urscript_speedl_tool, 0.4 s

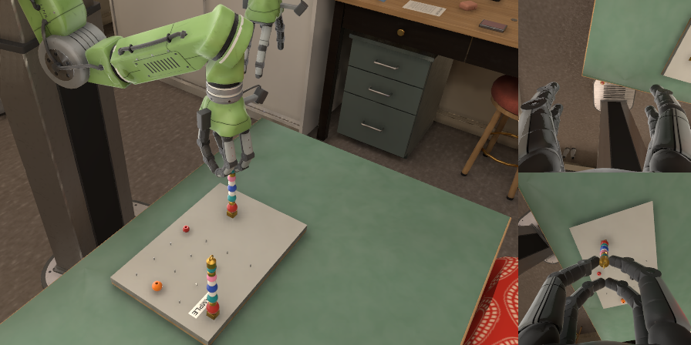R -41 571 713, 0 100 0, 66 0 -75, 10, tips 18 -13 146, 18 13 146, -18 7 144, -18 -6 144. L 28 503 1025, 0 100 0, -34 0 -94, 126, tips 18 74 147, 18 -74 147, -18 -74 147, -18 74 147. Base. Camera 726, 2 63 77, 100 -4 0

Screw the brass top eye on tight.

speedl(in_tool([0.000, -0.010, -0.002, 0.00, 0.00, 0.59]), a=5) # right
rq_move(223) # right
set_thumb([0.000, -0.018, 0.004]) # right
set_index([0.000, 0.022, 0.006]) # right
set_middle([0.000, 0.014, 0.003]) # right
set_ring([0.000, -0.014, 0.003]) # right
speedl(in_tool([0.000, 0.000, 0.000, 0.00, 0.00, 0.00]), a=5) # left
rq_move(0) # left
set_thumb([0.000, 0.000, 0.000]) # left
set_index([0.000, 0.000, 0.000]) # left
set_middle([0.000, 0.000, 0.000]) # left
set_ring([0.000, 0.000, 0.000]) # left
set_base([0.000, 0.000, 0.000])
